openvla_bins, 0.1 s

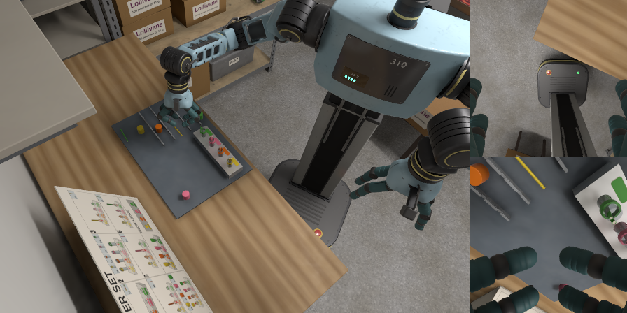R -176 -102 1051, -7 72 69, 100 6 4, 15, tips 19 -16 109, 19 16 109, -19 16 109, -19 -16 109. L 310 91 658, -4 53 85, -88 -42 22, 112, tips 19 66 131, 19 -66 131, -19 -66 131, -19 66 131. Base. Camera 965, 4 -53 -85

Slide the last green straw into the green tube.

105 132 131 135 122 119 35 128 128 128 128 128 128 128 128 128 128 128 128 128 128 128 128 128 128 255 128 128 128 128 128 128 128 128 128 128 128 128 128 128 128
